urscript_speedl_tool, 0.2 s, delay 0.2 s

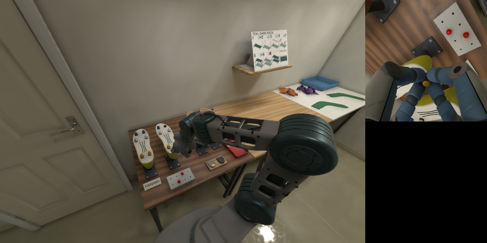R -7 549 438, -15 93 33, -86 4 -51, 11, tips 0 -15 156, 15 0 156, 0 15 156, -15 0 156. Base. Camera 794, 0 64 77, 100 0 0

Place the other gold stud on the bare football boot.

speedl(in_tool([-0.109, -0.026, 0.032, -0.14, 0.51, -0.41]), a=5)
rq_move(255)
set_thumb([0.000, 0.000, 0.000])
set_index([0.000, 0.000, 0.000])
set_middle([0.000, 0.000, 0.000])
set_ring([0.000, 0.000, 0.000])
set_base([0.000, 0.000, 0.00])
